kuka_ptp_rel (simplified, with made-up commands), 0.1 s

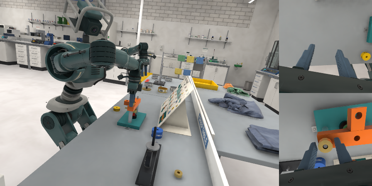R joints 107 30 -105 118 -79 78 -101, 365 -76 138, 0 0 -100, -10 100 0, 39. L joints 134 84 -110 129 -77 97 31, 336 329 234, 16 -5 -99, -25 -97 0, 48. Torso joints 351. Base. Camera 571 -902 448, -19 94 -28, 97 23 11

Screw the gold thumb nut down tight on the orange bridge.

R: PTP_REL {A1 -1.00, A2 0.26, A3 1.04, A4 0.00, A5 -0.57, A6 0.87, A7 -12.43}
